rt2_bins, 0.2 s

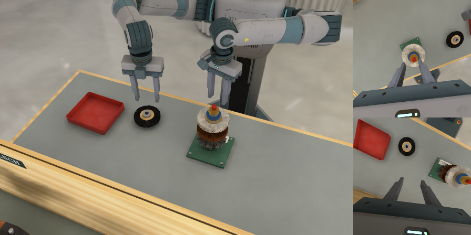R 702 -237 292, 0 0 -100, -19 98 0, 60. L 634 0 299, -1 0 -100, -33 -95 1, 45. Base. Camera 1433 152 1082, -63 -24 -74, -33 94 -3

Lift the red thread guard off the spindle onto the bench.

0 128 128 128 129 128 84 135 128 127 128 128 128 128 165 128 128 128
